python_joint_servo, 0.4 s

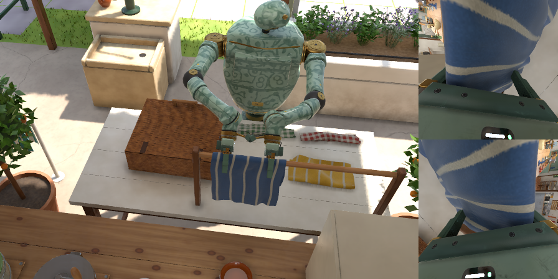R joints 99 16 -92 62 -146 68 130, 744 -109 275, 77 1 -64, 64 -1 77, 110. L joints 86 5 -63 55 54 -81 -20, 746 60 277, 77 -1 -64, -64 -1 -77, 110. Torso joints 361. Base. Camera 1697 -39 1474, -68 -10 -73, -14 99 0
right.servo_j([1.727, 0.278, -1.607, 1.088, -2.543, 1.186, 2.272])
right.gripper.move(0.110)
left.servo_j([1.494, 0.079, -1.092, 0.959, 0.941, -1.415, -0.347])
left.gripper.move(0.110)
torso.move(0.361)
base.move(0.000, 0.000, 0.000)

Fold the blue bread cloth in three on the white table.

right.servo_j([1.724, 0.280, -1.608, 1.092, -2.546, 1.185, 2.278])
left.servo_j([1.495, 0.153, -1.086, 1.153, 0.859, -1.455, -0.248])
